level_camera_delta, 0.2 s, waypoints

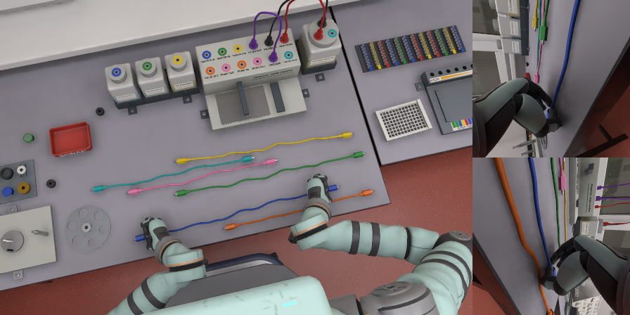R 236 1070 199, 60 78 16, -25 -1 97, 0, tips 14 30 90, 15 49 91, 6 37 62. L -222 1070 80, -60 79 -15, 25 1 -97, 0, tips 14 -31 90, 15 -50 91, 5 -36 62. Base. Camera 1801, 0 97 26, 100 0 0

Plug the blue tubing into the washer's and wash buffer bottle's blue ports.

R500501499499500500500t500503501i500496501m500500500 L500501499499500500500t500498500i501504500m500499500 B500500500
